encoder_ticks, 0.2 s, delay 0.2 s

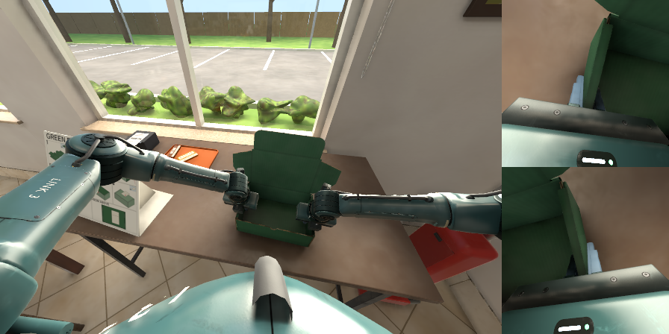R joints 75 42 -109 109 47 -65 91, 447 -172 18, 33 -4 -94, -15 -99 -1, 9. L joints 82 22 -115 94 58 -58 79, 485 65 22, 32 -4 -94, -16 -99 -1, 9. Torso joints 414. Base. Head 5 42. Camera 110 8 569, 74 6 -67, 8 -100 0
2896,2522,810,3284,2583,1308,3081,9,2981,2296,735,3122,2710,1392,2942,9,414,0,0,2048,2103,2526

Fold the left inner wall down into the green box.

2874,2515,796,3267,2538,1321,3102,0,2958,2299,733,3103,2677,1421,2948,8,412,0,0,2048,2103,2525
